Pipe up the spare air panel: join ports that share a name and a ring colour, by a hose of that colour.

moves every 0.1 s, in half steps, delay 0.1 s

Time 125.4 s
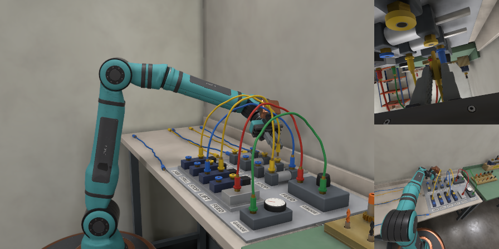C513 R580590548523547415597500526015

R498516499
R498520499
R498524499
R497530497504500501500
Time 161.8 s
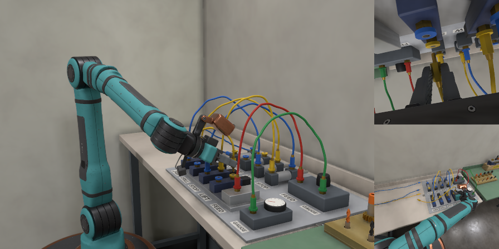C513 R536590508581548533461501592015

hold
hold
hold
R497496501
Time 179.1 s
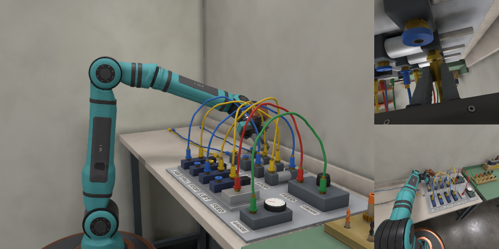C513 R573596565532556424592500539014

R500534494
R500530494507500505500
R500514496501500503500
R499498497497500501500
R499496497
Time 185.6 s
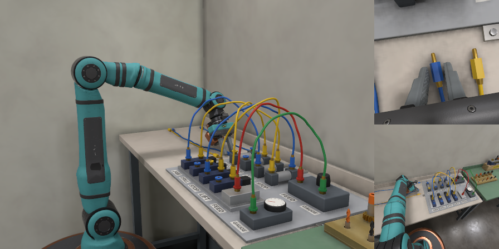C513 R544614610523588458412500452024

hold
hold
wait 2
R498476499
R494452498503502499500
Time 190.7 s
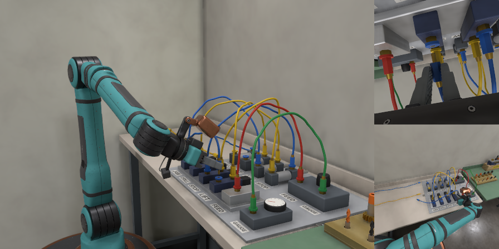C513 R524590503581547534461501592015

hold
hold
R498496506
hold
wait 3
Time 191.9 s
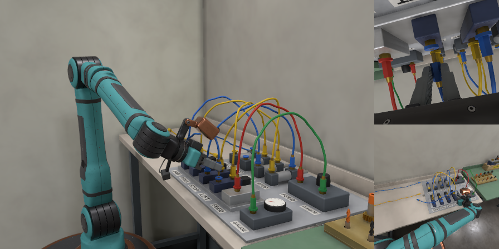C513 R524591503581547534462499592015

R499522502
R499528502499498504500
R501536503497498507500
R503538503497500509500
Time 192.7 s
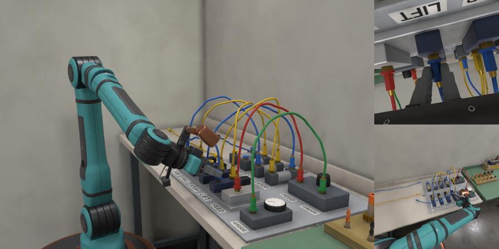C513 R524596503581548534461500592015

R497498501503500499500
R497494501
hold
hold
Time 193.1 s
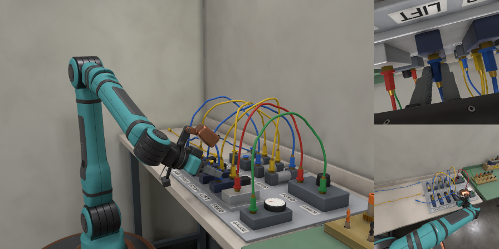C513 R524596503581547534461499592015

hold
hold
hold
hold
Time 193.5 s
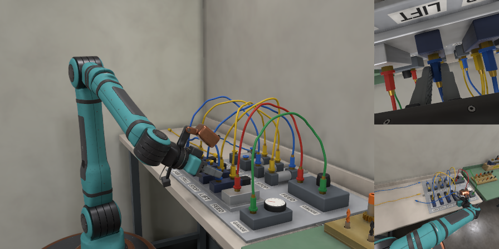C513 R524596503581547535461499592015

hold
hold
hold
hold
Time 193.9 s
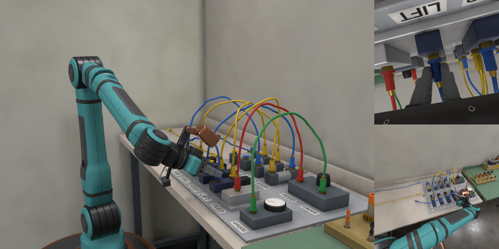C513 R524596503581547535461499592015

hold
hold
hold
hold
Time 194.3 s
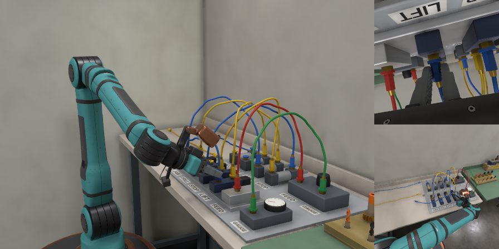C513 R524596503581547535461499592015

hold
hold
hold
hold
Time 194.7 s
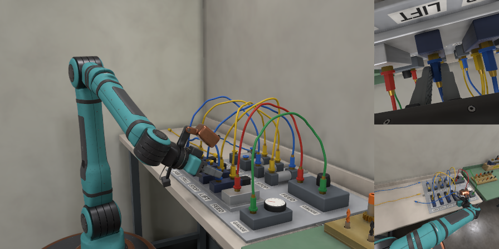C513 R524596503581547535461499592015

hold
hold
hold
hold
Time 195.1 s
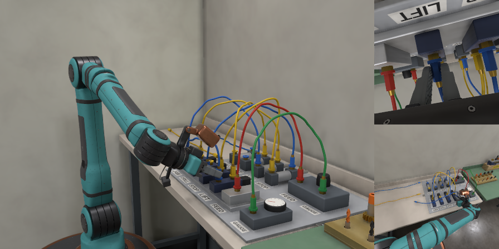C513 R524596503581547535461499592015

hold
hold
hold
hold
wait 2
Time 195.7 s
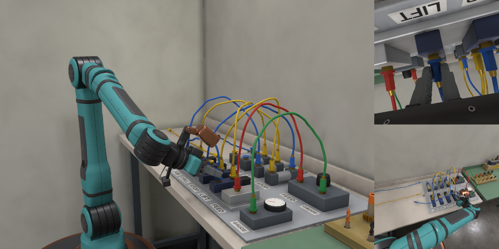C513 R524596503581547535461499592015

R497494501501500498511
hold
hold
hold
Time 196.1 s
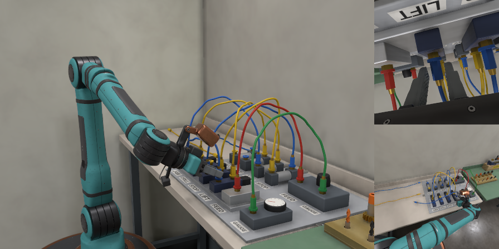C513 R524596503581547535461499592026

hold
hold
R479486494
R458474487
R429452484497500503500
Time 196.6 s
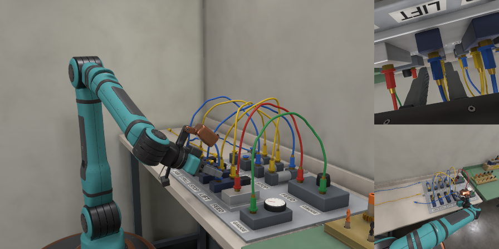C513 R523595502581547535461499592026

R409436492495500507500
R400424529493502512500
R401426570492504516500
R413436613491508518500
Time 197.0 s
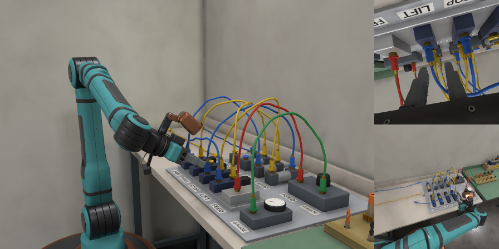C513 R509585503580551533462499592026

R425446639493510519500
R433454652495510519500
R438458656496510518500
R437460658496512518500
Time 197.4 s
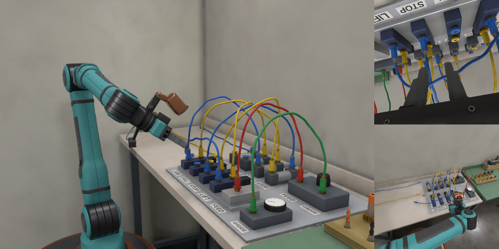C513 R497577525575560527467499594026

R438462656494512515500
R438462650494512515500
R441464640495512513500
R448468622498512512500
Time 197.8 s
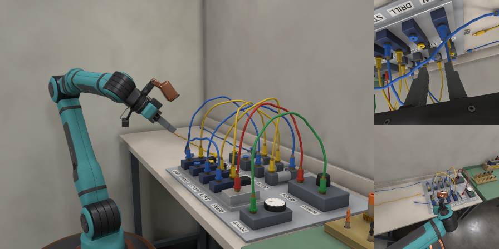C513 R487571550571568520474499596026

R455474598502512511500
R463478582504512512500
R466482573506512513500
R469486565512518515500
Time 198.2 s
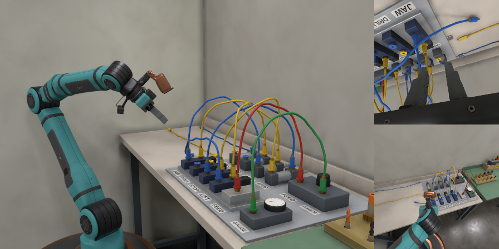C513 R480567567567573515481497598026

R468490552520528520500
R469496542529536526500
R470498536534542530500
R473504533540552536500
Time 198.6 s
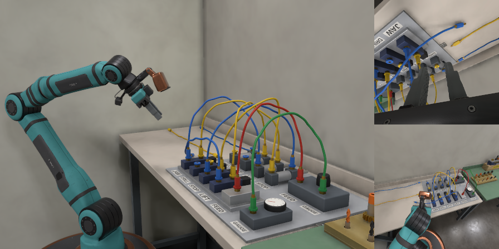C513 R475565576560579514497485599026

R475508527546566543500
R483516523548574548524
R498522523543574546500
R512526526536566541500
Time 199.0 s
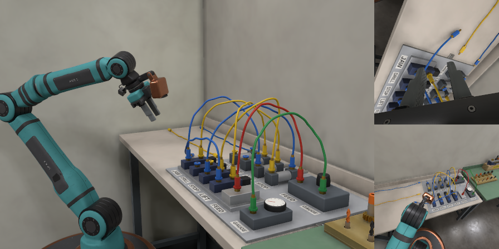C513 R471567581546587515537465586044

R522528527531560537500
R531530531527558536500
R555540542525562537500
R577552552523566541500
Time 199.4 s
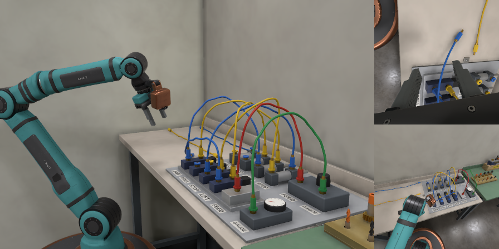C513 R474572585532593517571464560050

R600564565524572545500
R614572572522578549500
R615578575519578547500
R608580570513574545500
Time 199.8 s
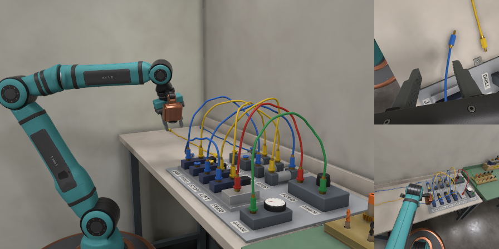C513 R490582595515597520596480522050

R583578557508558535500
R552574539505536521500
R524556522503518510500
hold
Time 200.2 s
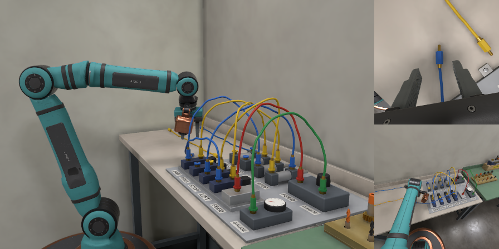C513 R503595604503598521600499491050

R500512504
hold
hold
R498498499
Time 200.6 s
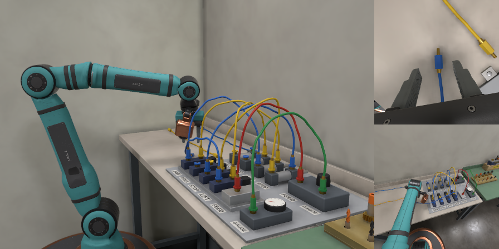C513 R504598605503598522599499489050

hold
hold
R499498497
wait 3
R498500499500502500474
R496512499500506500500
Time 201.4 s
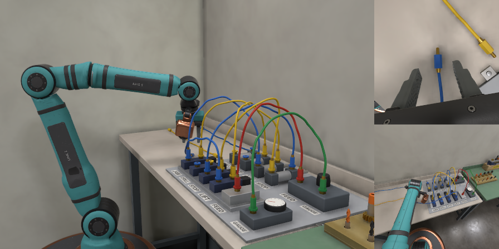C513 R504598605503598522599499489050

R497526497500514500500
R497546497500520500500
R499558497500526500500
R500558500500522500500
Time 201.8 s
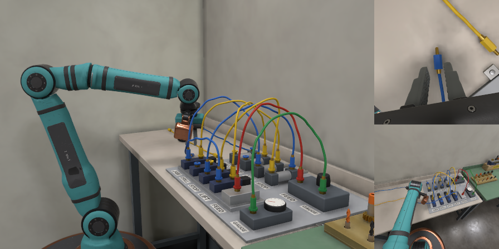C513 R504602604504598521599500483024

R501550503500516500500
R500540504
R500534504
R499522504
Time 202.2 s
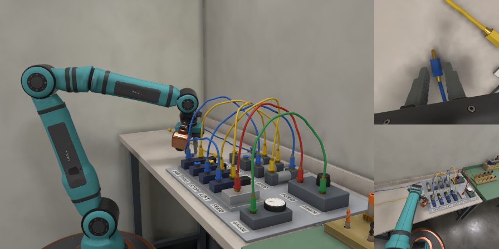C513 R504611605506598521596500473024

hold
hold
hold
R498498499500500500476
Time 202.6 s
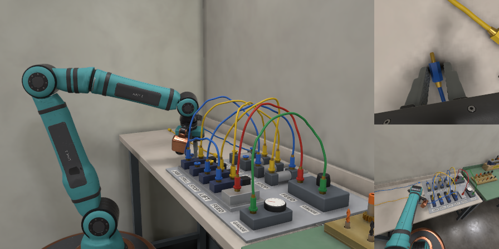C513 R504614605506598521596500473024

hold
hold
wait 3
R500474500
R503448499496498499500
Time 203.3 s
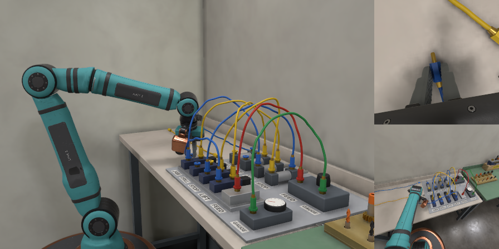C513 R504614605506598521596500473015

R513416494485492494500
R528396487468484488500
R551392476447474482500
R571398469429466480500
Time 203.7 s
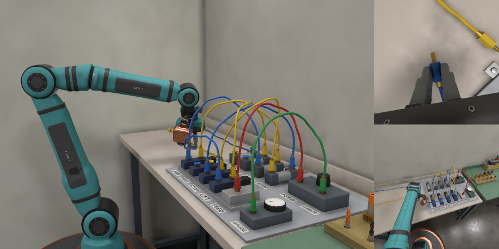C513 R506603604508599514597496476015

R586404464415460481500
R591406463409458485500
R593406462405458490500
R591408461404460494500
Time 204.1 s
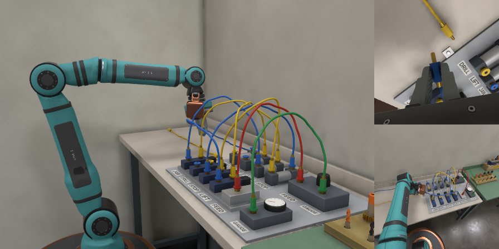C513 R519587599518595475598482502015

R593412458403464498500
R591422451406470501500
R584452435420478502500
R573486418438486500500
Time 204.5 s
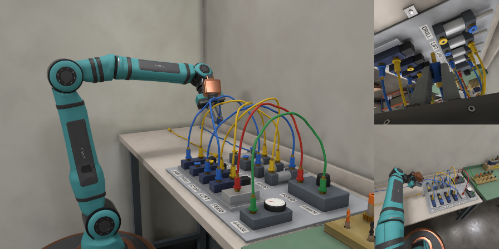C513 R534573592529570435594489531015

R559520405458492497500
R548540399472496496500
R543552396481498495500
R541558396483498494500
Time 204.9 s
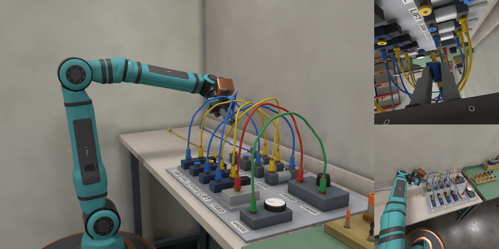C513 R545573578534549420592499538015

R539560401486500493500
R533560410488500493500
R524556434491500497500
R513552458
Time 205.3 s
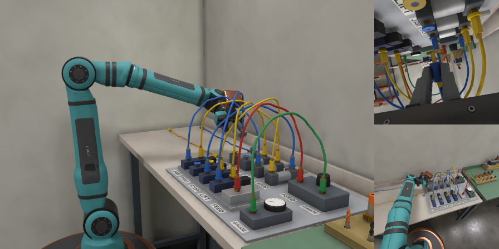C513 R552583562536541416592499539015

R503536480
hold
R499506497
hold
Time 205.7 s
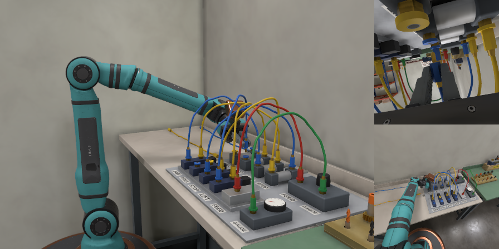C513 R554590557536539415592500539015

hold
hold
R498506499498500499500
R496512500496500499500
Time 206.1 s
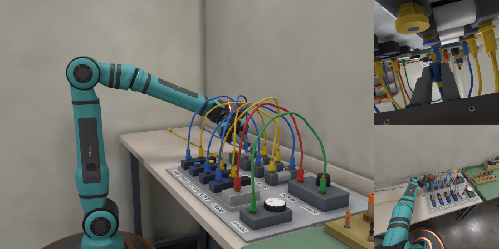C513 R554590557536539415592500539015

R496518500
R497518501
R498520499
R498524499
